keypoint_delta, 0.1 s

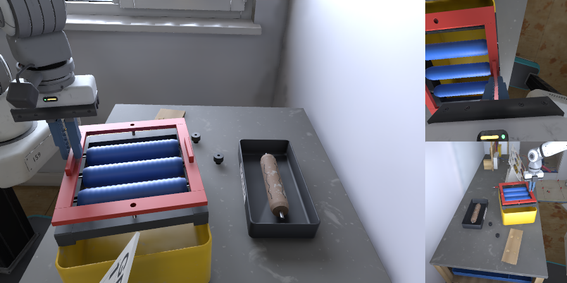R -224 306 398, -1 100 0, -98 -1 -21, 7. Camera 482, 1 58 82, 100 -3 0

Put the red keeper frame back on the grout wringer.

R499508500496500500510501503
